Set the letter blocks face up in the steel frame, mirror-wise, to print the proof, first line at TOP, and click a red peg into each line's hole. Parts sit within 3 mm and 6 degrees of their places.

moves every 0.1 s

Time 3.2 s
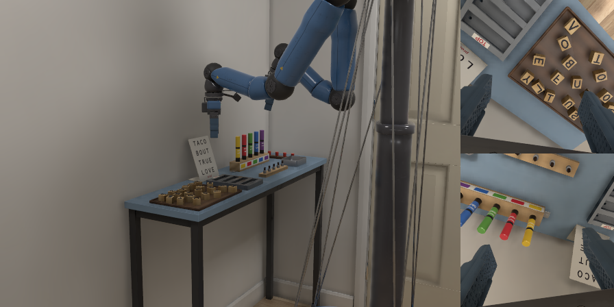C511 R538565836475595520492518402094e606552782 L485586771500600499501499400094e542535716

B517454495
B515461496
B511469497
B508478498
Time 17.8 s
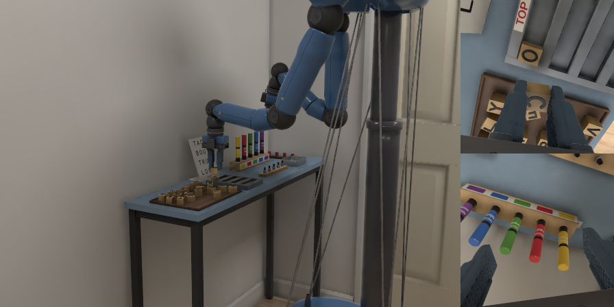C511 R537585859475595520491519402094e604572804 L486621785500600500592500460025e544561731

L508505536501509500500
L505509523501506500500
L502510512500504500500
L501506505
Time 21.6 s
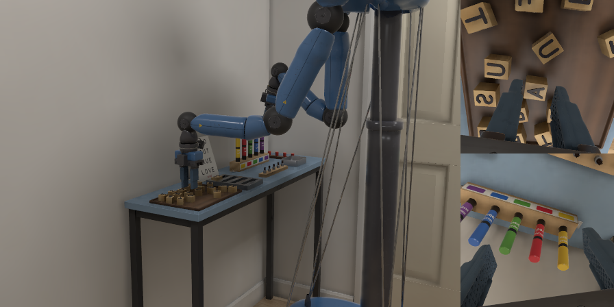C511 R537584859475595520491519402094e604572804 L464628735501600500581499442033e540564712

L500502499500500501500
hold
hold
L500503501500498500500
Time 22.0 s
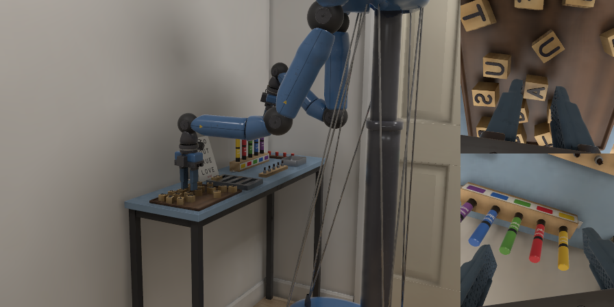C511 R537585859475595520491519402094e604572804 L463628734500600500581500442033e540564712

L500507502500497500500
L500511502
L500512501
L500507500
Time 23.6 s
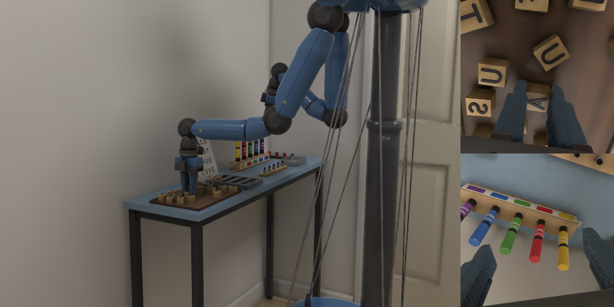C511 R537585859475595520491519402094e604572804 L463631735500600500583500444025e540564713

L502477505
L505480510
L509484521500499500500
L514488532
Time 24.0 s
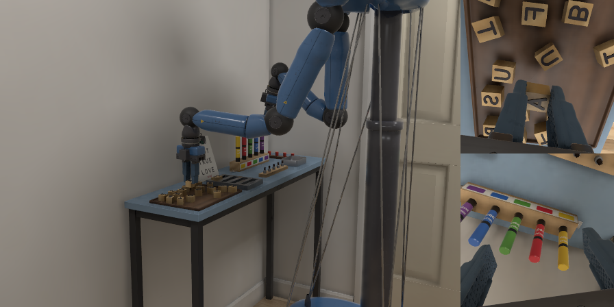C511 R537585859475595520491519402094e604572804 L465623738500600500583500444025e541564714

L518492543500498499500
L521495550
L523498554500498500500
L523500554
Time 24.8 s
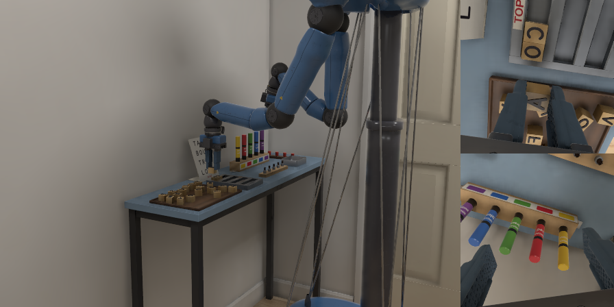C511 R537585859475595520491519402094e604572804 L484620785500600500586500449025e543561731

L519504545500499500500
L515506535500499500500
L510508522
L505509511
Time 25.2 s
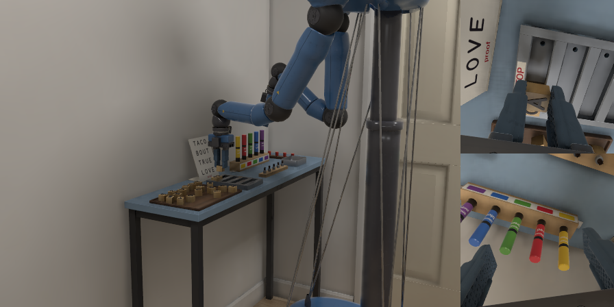C511 R537585859475595520491519402094e604572804 L490623801500600499587500450025e542556741

L502506504
hold
hold
L500500500
hold
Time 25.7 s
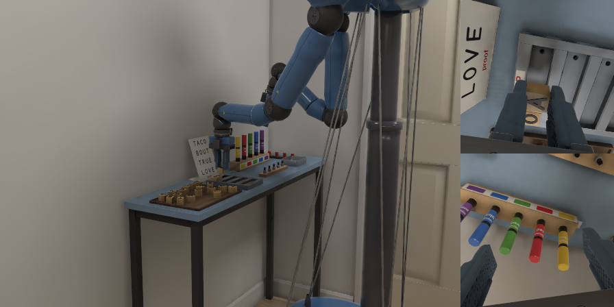C511 R537585859475595520491519402094e604572804 L491625802500600500587500450025e542556741

L500500500
L500505500500499500500
L500510500
L500512500
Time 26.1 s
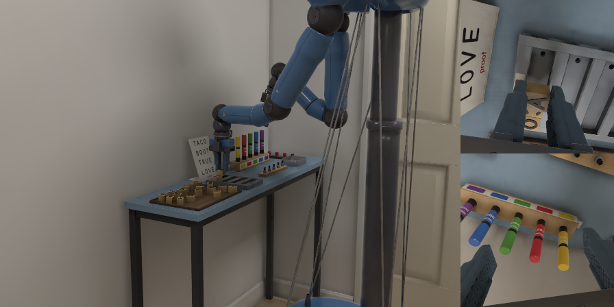C511 R537585859475595520491519402094e604572804 L491628802500600500587500451025e542555742

L500513499
L500511499
L499508499501500500510
L499504499500500500508
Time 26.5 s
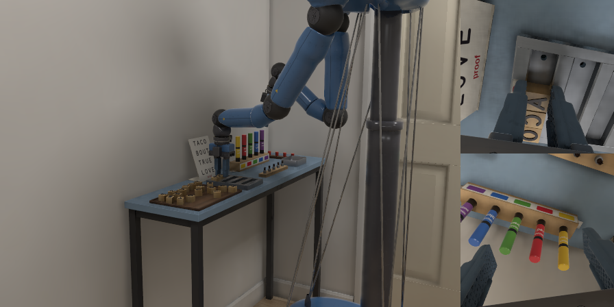C511 R537585859475595520491519402094e604572804 L491632802500600500587500451025e541555742

L500501499500500500500
hold
hold
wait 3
L500492500
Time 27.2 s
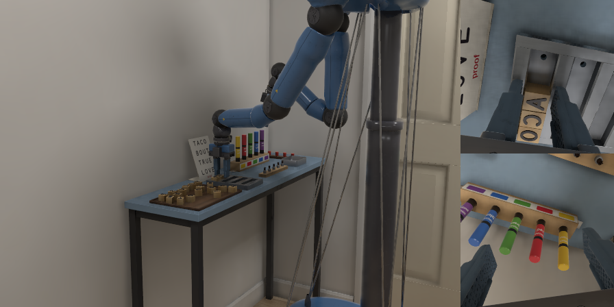C511 R537585859475595520491519402094e604572804 L491632801500600500587500451033e541555742

L499484500
L497484496500499500500
L494488490500498500500
L488490482500496500500
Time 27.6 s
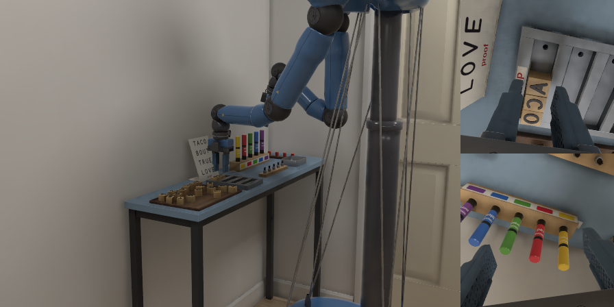C511 R537585859475595520491519402094e604572804 L490627800500600500588500452033e542556740

L481492474500494500500
L474495465500492500500
L470497459500490500500
L468498456499490500500
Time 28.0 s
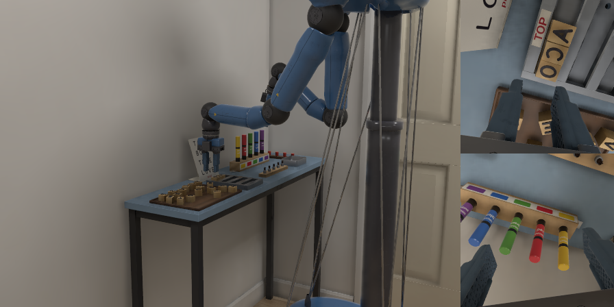C511 R537585859475595520491519402094e604572804 L479624785500600501593500463033e540558733

L468500455499490500500
L468501456500490500500
L469502458500490500500
L473504464500491500500
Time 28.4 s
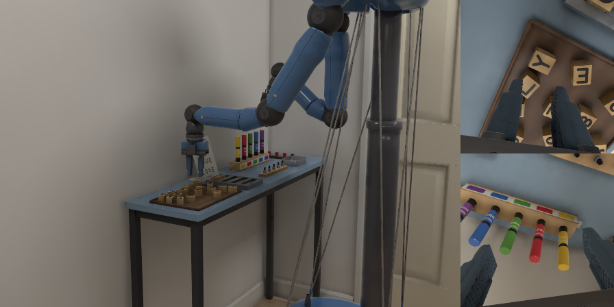C511 R537585859475595520491519402094e604572804 L465624765500600500597500478033e534558726

L479506471500493500500
L486508481499496500500
L493509490499498501500
L498506497
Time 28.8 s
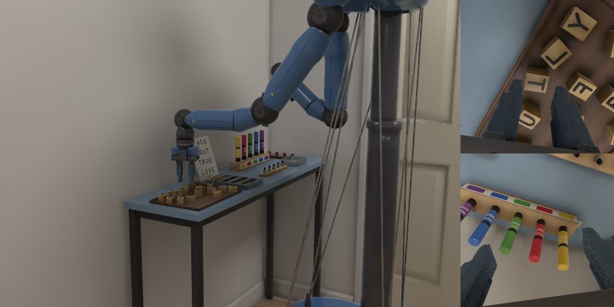C511 R537585859475595520491519402094e604572804 L459627757501600500599499484033e530557723

hold
L500499500
hold
L500500500
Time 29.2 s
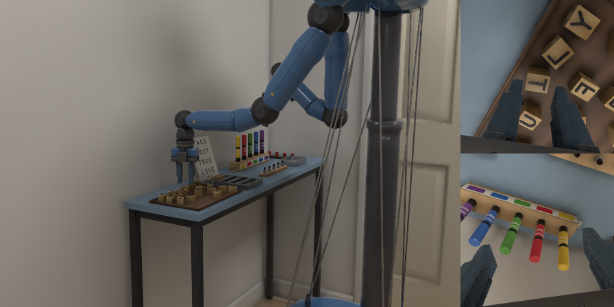C511 R537585859475595520491519402094e604572804 L458628756500600500599500485033e530557723

L500504501500499500500
L499508501
L499511501
L500511500
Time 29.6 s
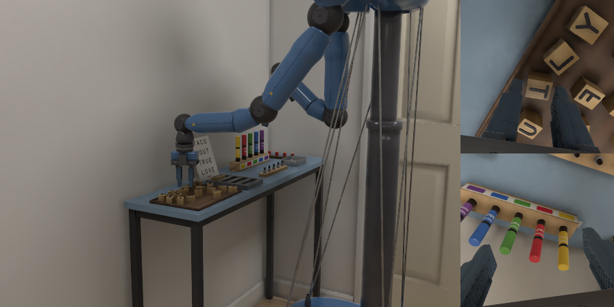C511 R537585859475595520491519402094e604572804 L458631756500600500599500486033e529556724

L501507500
hold
hold
L500499500500500500467
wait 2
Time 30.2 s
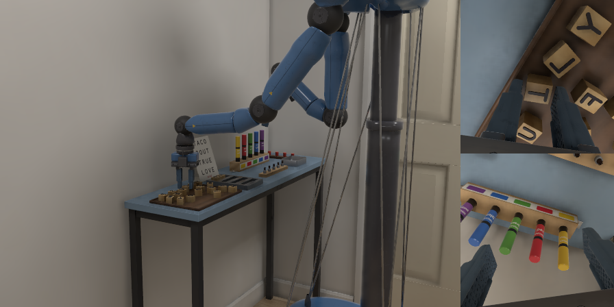C511 R537585859475595520491519402094e604572804 L458633756500600500599500486033e529556724

L500500500
hold
hold
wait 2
L500489500
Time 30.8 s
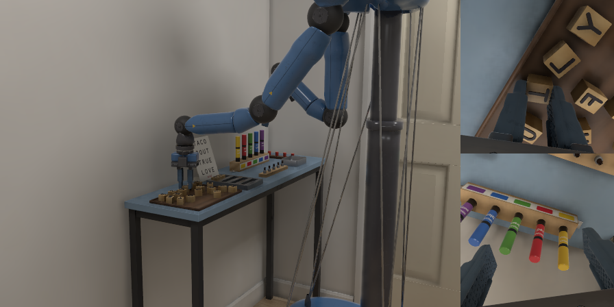C511 R537585859475595520491519402094e604572804 L458633756500600500599500486025e529556724

L500479500
L502478502500504500500
L504480505500509500500
L507484509500519499500
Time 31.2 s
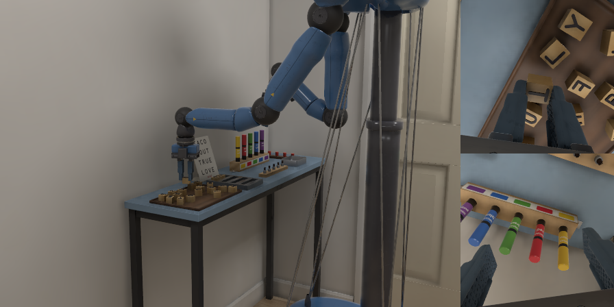C511 R537585859475595520491519402094e604572804 L458625757499600500598501481025e531557723

L510488514500529499500
L514492519500538500500
L516495522500544500500
L517498523500547500500
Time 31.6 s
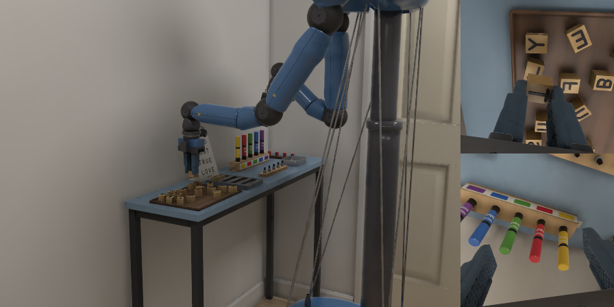C511 R537585859475595520491519402094e604572804 L463621764500600500578500438025e534558726

L517499523500548500500
L517500523500548500500
L517500523500547500500
L517500524500548499500
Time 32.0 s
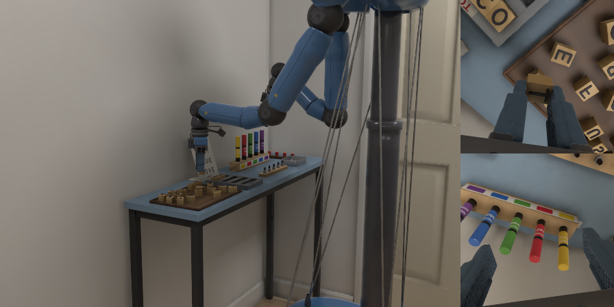C511 R537585859475595520491519402094e604572804 L471620774500600500517500402025e537558730

L517499524500548499500
L517499523500548500500
L518500523501548500500
L517500523501548500500
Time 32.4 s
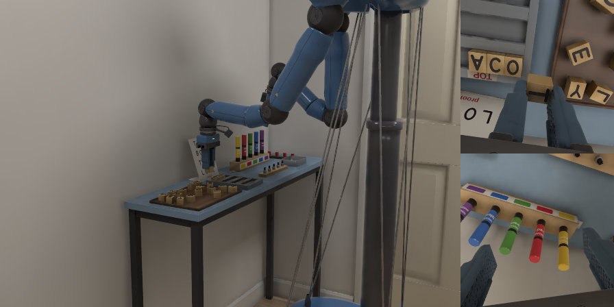C511 R537585859475595520491519402094e604572804 L479620786500600500439500420025e539558734

L517500523500547500500
L517499524500547500500
L517499524500548500500
L517501523500548500500
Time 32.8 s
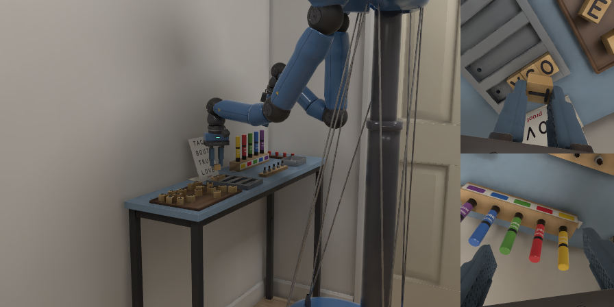C511 R537585859475595520491519402094e604572804 L486620797500600500402500481025e541557739

L517502522500546500500
L514503519500540500500
L511506515501532500500
L507509510501521500500
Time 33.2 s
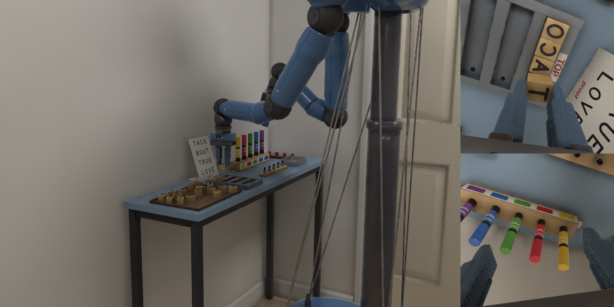C511 R537585859475595520491519402094e604572804 L492621805500600500406500535025e542555743

L504509505500511500500
L502506502500505500500
hold
hold
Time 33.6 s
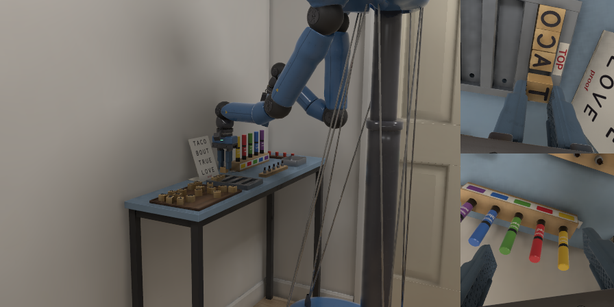C511 R537585859475595520491519402094e604572804 L494625807500600500413500550025e542554744

hold
L500504500503499498500
L500508501505499497500
L499512500504500498500
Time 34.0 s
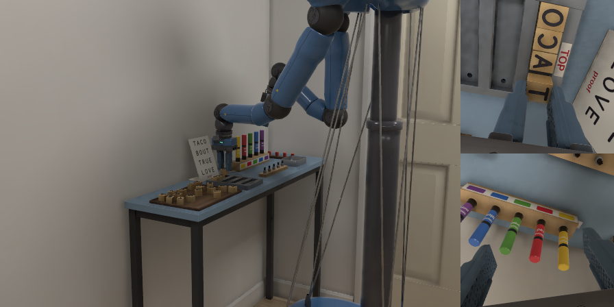C511 R537585859475595520491519402094e604572804 L494627807503600505413500549025e542555743

L499513499
L500511499
L500508499500500500510
L500504499500500500508
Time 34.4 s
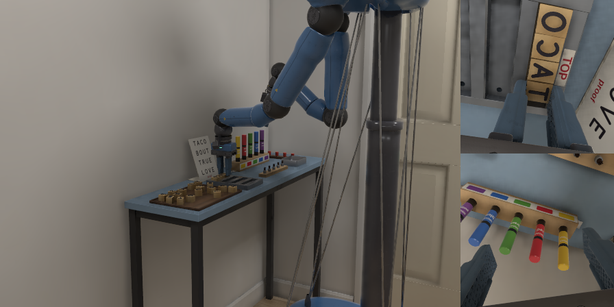C511 R537585859475595520491519402094e604572804 L494632807503600505413500549025e541554743

hold
L500501499
hold
hold
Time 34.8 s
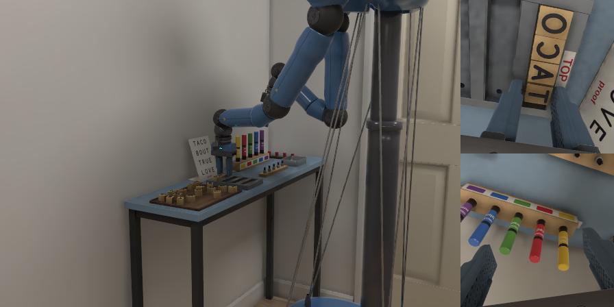C511 R537585859475595520491519402094e604572804 L493632806503600505413500549033e541554743

hold
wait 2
L500492500
L500485499
L500485495499499500500
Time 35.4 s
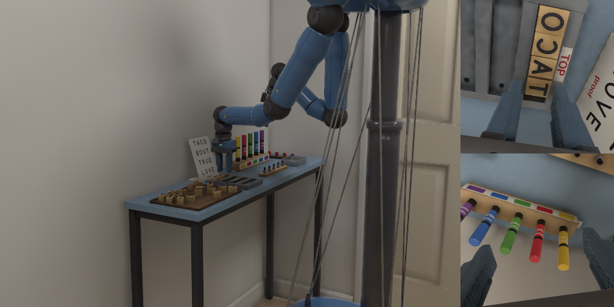C511 R537585859475595520491519402094e604572804 L493629806503600506413500549033e542555743

L499488489499497501500
L498491478499495501500
L497493466499493500500
L496496454499490500500
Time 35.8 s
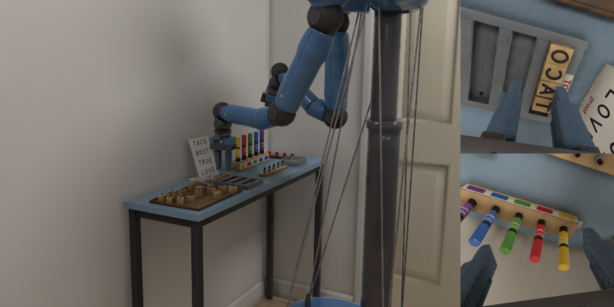C511 R537585859475595520491519402094e604572804 L493624797502600504410500543033e545560735

L495498447499488500500
L496499444499488500500
L496500444498488500500
L495500445498488500500
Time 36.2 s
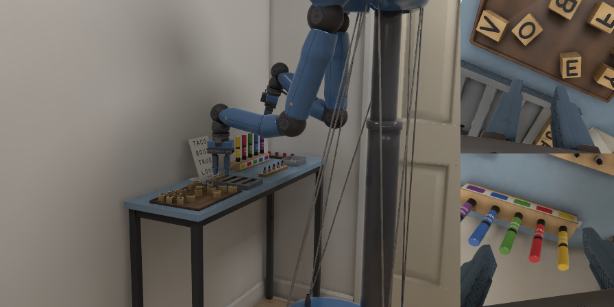C511 R537584859475595520491519402094e604572804 L491624770501600503403500524033e553567721

L495500445498488500500
L495501444498487500500
L495503445498488501500
L496505453498490501500
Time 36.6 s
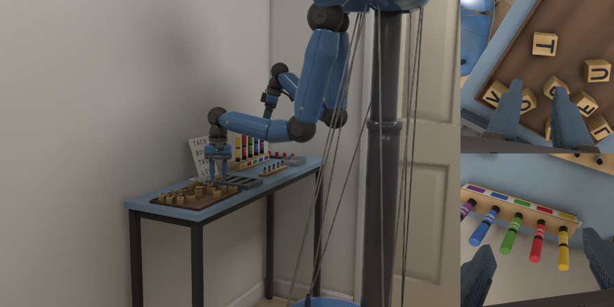C511 R537585859475595520491519402094e604572804 L489624746500600501400500505033e560570711

L497506464499492500500
L498508477499495500500
L499510488499497500500
L499507495
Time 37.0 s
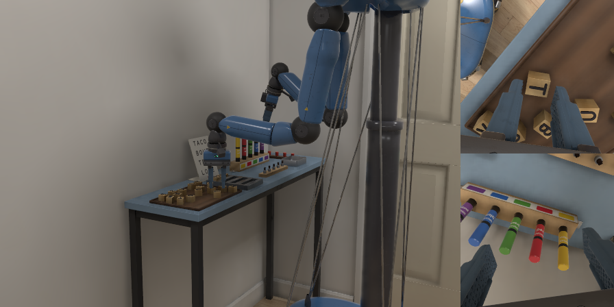C511 R537585859475595520491519402094e604572804 L488628737500600500400500498033e563571707

hold
hold
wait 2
L500503501
L500507501
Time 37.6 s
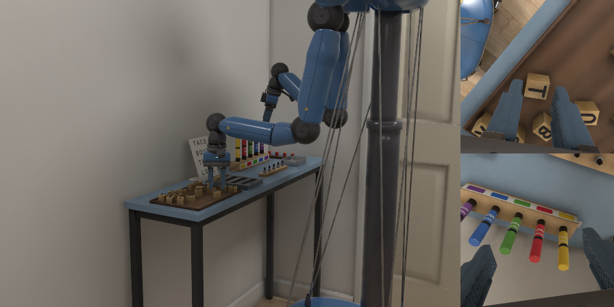C511 R537585859475595520491519402094e604572804 L488628737500600500400500498033e562571707

L500511500
L501512500
L501507500
hold
